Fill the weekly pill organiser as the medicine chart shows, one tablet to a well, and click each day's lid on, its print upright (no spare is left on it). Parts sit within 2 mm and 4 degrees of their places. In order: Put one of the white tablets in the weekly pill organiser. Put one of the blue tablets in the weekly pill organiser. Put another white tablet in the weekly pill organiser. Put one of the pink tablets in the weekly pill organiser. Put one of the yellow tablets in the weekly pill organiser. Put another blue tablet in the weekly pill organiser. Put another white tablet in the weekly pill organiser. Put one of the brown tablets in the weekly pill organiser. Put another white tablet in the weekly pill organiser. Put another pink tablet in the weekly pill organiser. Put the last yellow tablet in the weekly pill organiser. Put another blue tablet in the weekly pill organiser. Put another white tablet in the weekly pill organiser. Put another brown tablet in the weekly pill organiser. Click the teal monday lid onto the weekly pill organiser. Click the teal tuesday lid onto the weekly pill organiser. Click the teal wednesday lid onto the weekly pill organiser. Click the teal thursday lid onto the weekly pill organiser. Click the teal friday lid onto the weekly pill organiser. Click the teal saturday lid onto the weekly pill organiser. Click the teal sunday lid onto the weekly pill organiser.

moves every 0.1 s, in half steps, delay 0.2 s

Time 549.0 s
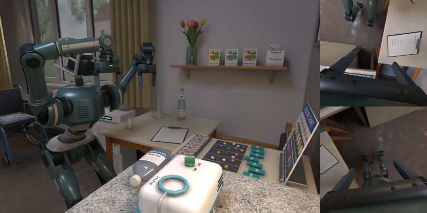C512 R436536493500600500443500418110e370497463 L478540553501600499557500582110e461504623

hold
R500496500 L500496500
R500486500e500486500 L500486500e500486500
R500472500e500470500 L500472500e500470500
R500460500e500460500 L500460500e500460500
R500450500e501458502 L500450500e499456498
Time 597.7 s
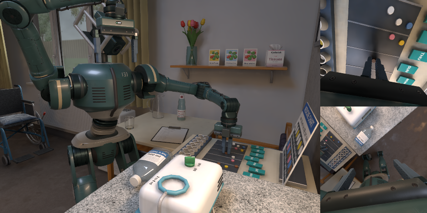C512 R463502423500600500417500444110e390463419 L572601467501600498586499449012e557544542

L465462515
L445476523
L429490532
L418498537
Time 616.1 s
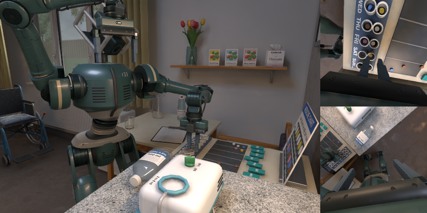C512 R463502423500600500417500444110e390463419 L534593458501600498586499449022e557548530

L541516437
L535522449
L524524464
L514522481
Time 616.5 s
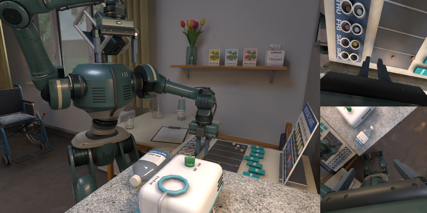C512 R463502423500600500417500444110e390463419 L543595445500600499586499450022e557550519

L504522494
L500520500
L500514500
hold
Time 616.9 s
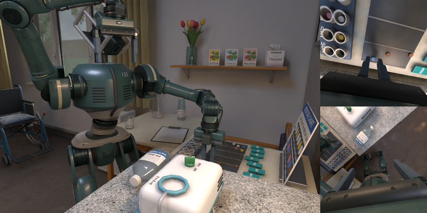C512 R463502423500600500417500443110e390463419 L546599442501600498586499449022e556551517

L500502500
hold
hold
hold
hold
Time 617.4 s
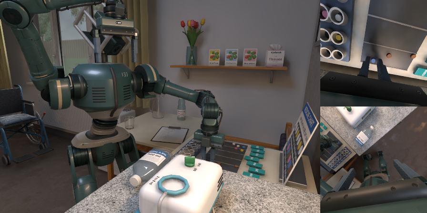C512 R463502423500600500417500444110e390463419 L546601442501600498586498450022e556552517

L500500500500500500478
hold
hold
hold
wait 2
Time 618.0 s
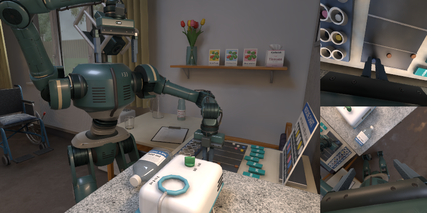C512 R463502423500600500417500444110e390463419 L546601442501600498586498450012e556552517

L499488503
L497470503
L490460513
L477462527
L459476547
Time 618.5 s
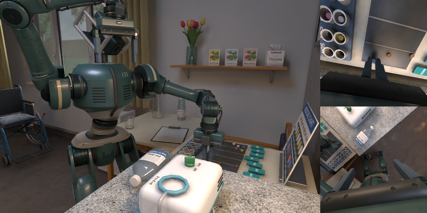C512 R463502423500600500417500444110e390463419 L545597442501600498586498450012e556550518

L446490564e506488550
L441500572
L441504572
L449508560
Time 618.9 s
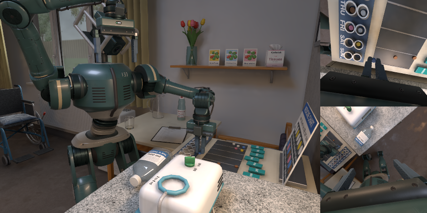C512 R463502423500600500417500444110e390464419 L537593452501600498586498449012e557549525

L463510541
L481512523
L493514509
L499514503
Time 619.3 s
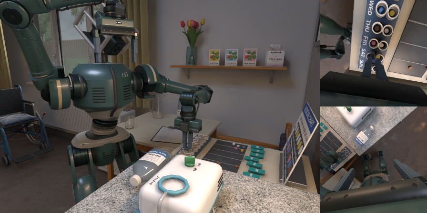C512 R463502423500600500417500444110e390464419 L526594465501600498586498449012e557548535

hold
hold
hold
hold
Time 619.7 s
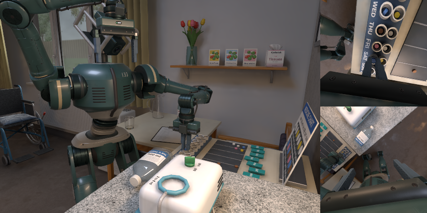C512 R463502423500600500417500444110e390464419 L526597466501600498586499449012e557548535

hold
L499500498500500500510
hold
L500500500
hold
L501494502
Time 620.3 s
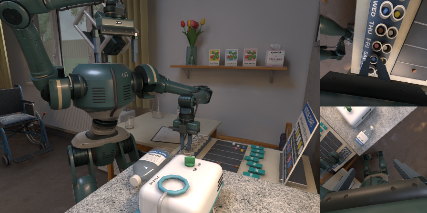C512 R463502423500600500417500444110e390464419 L526597465501600498586499450022e557548535

L503488501
L518484506500498500500
L539486516500494500500
L564490528500492500500
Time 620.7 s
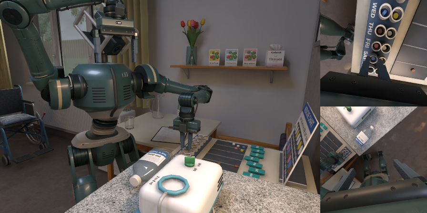C512 R463502423500600500417500444110e390464419 L527594466501600498587498450022e557547536

L583496537500490500500
L596500542500488500500
L600500543500488500500
L600500543500488500500
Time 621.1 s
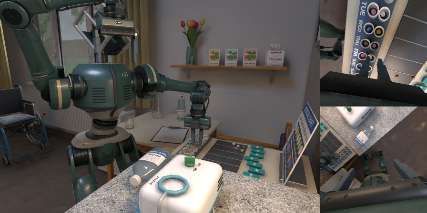C512 R463502423500600500417500444110e390464419 L544593473500600498590499457022e555541549

L598500543500488500500
L598500541499488498500
L598500541499488498500
L596506542502488499500
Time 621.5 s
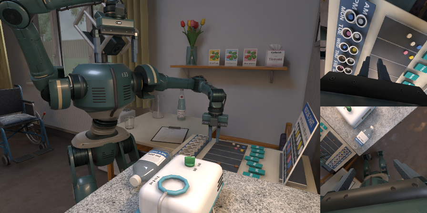C512 R463502423500600500417500444110e390464419 L563593481500600498593499464022e553536556

L591514542502490499500
L577520533499492498500
L553522523499494498500
L530522514
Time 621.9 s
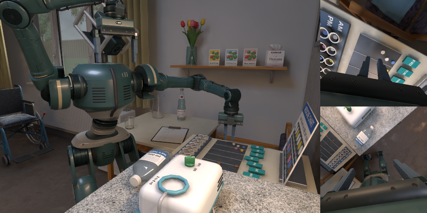C512 R463502423500600500417500444110e390464419 L583595490500600498596499471022e552534559

L511522506502498499500
L503520501
L499514498
hold
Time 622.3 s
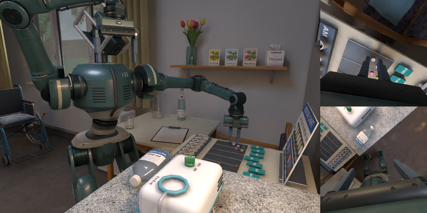C512 R463502423500600500417500444110e390464419 L589600492501600498597499474022e552535558

hold
hold
L500500500
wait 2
L500502500
L500502500500500500478
hold
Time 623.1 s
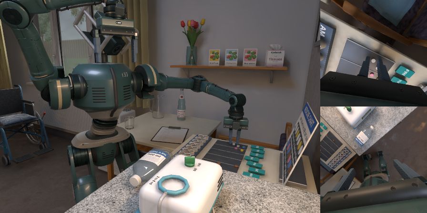C512 R463502423500600500417500443110e390464419 L589601492501600498597499474022e552536558

hold
hold
L498496501
L497478499
L493458494
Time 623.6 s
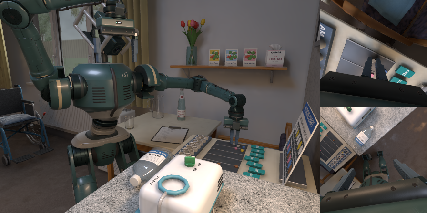C512 R463502423500600500417500443110e390464419 L589601492501600498597499474012e552536558

L476456484500502500500
L458466472500506500500
L440484460500508500500
L425496451500510500500e508502484
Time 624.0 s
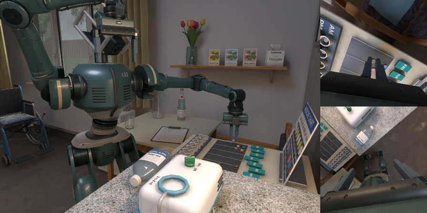C512 R463502423500600500417500444110e390464419 L586595490501600498596499473012e552535559

L417500448500510500500e510506476
L417500448500510500500e510516472
L417502448501510502500
L417502448499510503500
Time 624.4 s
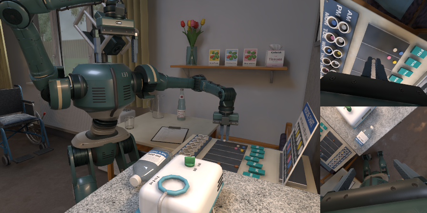C512 R463502423500600500417500444110e390464419 L571592481502600498594498467012e554535555

L417500448499510503500
L417500446500510500500
L417500446500510500500
L417502448500510500500
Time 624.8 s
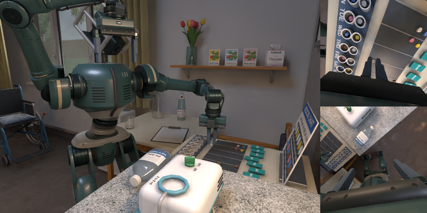C512 R463502423500600500417500444110e390463419 L551592469501600498591498459012e557543543

L421504451500510500500
L426508453500510500500
L444510465501508502500e497518447
L465512478e499506466
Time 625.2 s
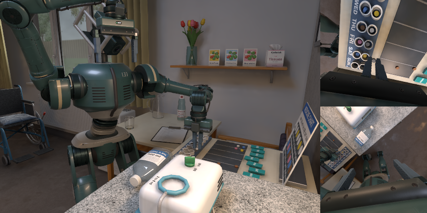C512 R463502423500600500417500444110e390463419 L534593458501600498588498452012e557549527

L483514490e498506486
L495514498
L500510500
hold
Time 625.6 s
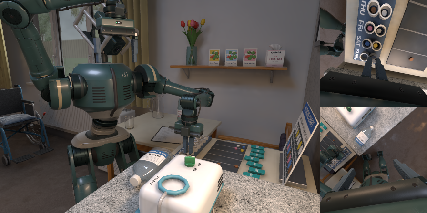C512 R463502423500600500417500444110e390464419 L527596454501600499587499450012e556551523

hold
hold
hold
L500500500499502498510
L500500500499502498509
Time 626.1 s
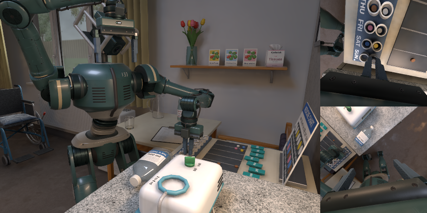C512 R463502423500600500417500443110e390463419 L527596453501600499587499450012e556551523

L500498500500500500500
hold
L502496499
L504488498
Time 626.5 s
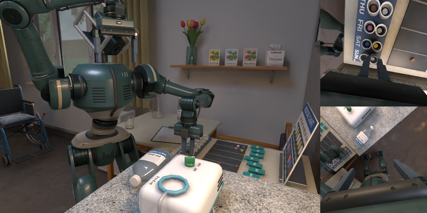C512 R463502423500600500417500444110e390463419 L527596453501600499586498450021e556551523

L517482493
L538484486
L562490476
L583496470
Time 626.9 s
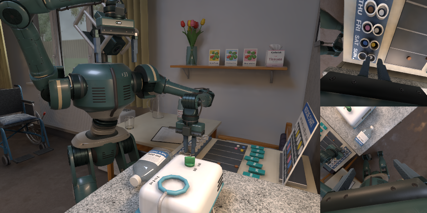C512 R463502423500600500417500444110e390463419 L529594452501600499586498449021e557550523

L590506467
L588516467
L575522471
L552524480
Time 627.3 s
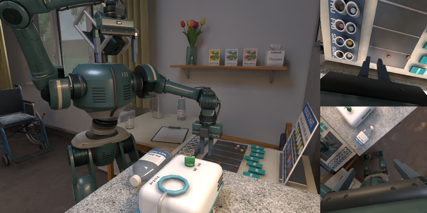C512 R463502423500600500417500444110e390463419 L549594445501600499586499450021e557549520

L530524489
L512522497
L502520499
L500514500
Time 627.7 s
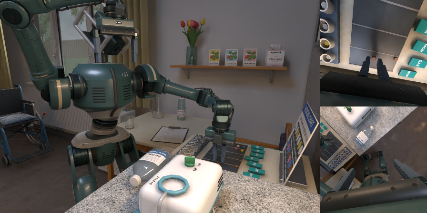C512 R463502423500600500417500444110e390463419 L557598442501600499586499450021e557550518

hold
L499502498
hold
hold
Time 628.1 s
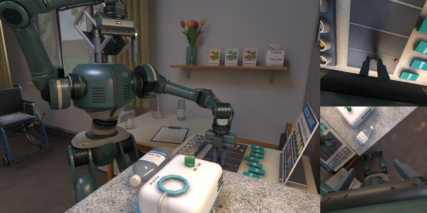C512 R463502423500600500417500444110e390463419 L557601442501600499586498450021e556551518

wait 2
L500500500498500501479
hold
L501500502500500500500
hold
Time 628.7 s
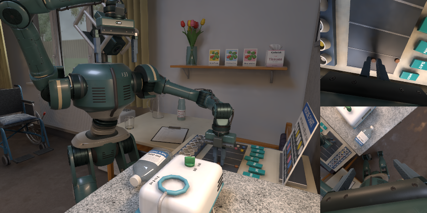C512 R463502423500600500417500444110e390464419 L557601442501600498586498450013e556551518

L498488501
L496468502
L484458504
L467464514
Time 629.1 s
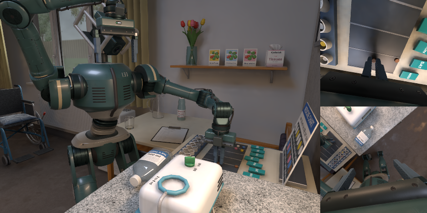C512 R463502423500600500417500444110e390464419 L556598442501600498586498450012e557550519

L446476521
L429488528
L418498532e501498517
L415500536
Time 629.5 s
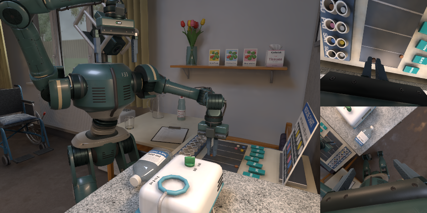C512 R463502423500600500417500444110e390464419 L546592446501600498586498450012e557549521

L415502536
L419506534503500501500
L432510529
L451512518
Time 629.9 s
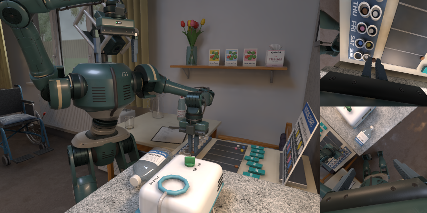C512 R463502423500600500417500444110e390463419 L530593453502600498586498450012e557549524

L473512509
L491512504
L498512501
hold
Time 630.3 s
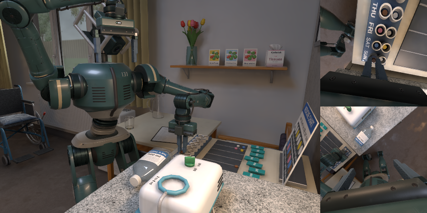C512 R463502423500600500417500444110e390463419 L521595457501600499586498450012e556552523

hold
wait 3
L500500500500500500510
L500500500500500500509
hold
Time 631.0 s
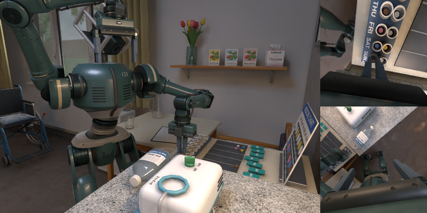C512 R463502423500600500417500444110e390463419 L521596457501600499586498450012e556552523

hold
L500494500
L500484500500498500500
L500478500500488500525
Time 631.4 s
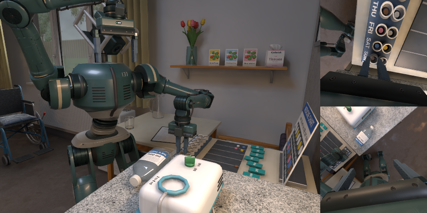C512 R463502423500600500417500444110e390463419 L521596457501600499586499450021e556552523

L499480498500472500500
L499486498502454499500
L500494500504440498500
L500500500504432500500
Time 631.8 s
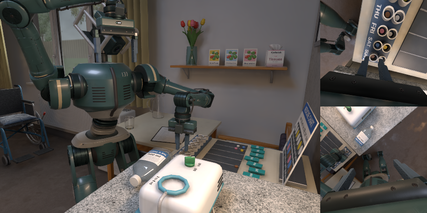C512 R463502423500600500417500444110e390463419 L521593457501600499591498459032e556551522

L499502498506430500500e500502489
L499500498509428501500e505484487
L499500498509428501500
L500500500510428502500
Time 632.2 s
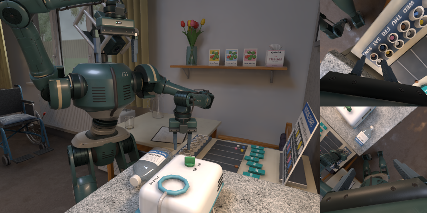C512 R463502423500600500417500444110e390463419 L521592457500600503599499512046e556551519

L500500500509430507500
L500500500510430509500
L499500498511430511500
L499500498510430513500
